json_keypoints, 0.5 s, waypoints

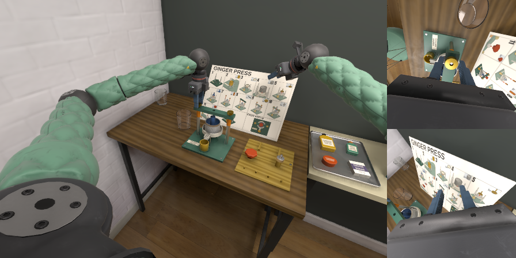R 1014 316 319, 42 68 -60, 85 -52 1, 39. L 746 562 199, 1 0 -100, 99 17 1, 36. Base. Head 41 35. Camera 132 65 609, 61 53 -58, 65 -76 0
{"right": {"points": [963.8, 235.2, 392.0, 989.2, 331.9, 319.2, 1039.6, 300.8, 319.7]}, "left": {"points": [745.3, 562.2, 318.8, 774.0, 566.4, 199.0, 718.6, 556.9, 198.6]}, "base": [0.0, 0.0, 0.000], "head": [0.711, 0.611]}

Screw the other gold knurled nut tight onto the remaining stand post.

{"right": {"points": [963.7, 235.0, 392.1, 989.2, 331.6, 319.4, 1039.6, 300.6, 319.9]}, "left": {"points": [745.1, 561.4, 319.7, 763.4, 583.5, 199.8, 728.7, 539.3, 199.5]}}
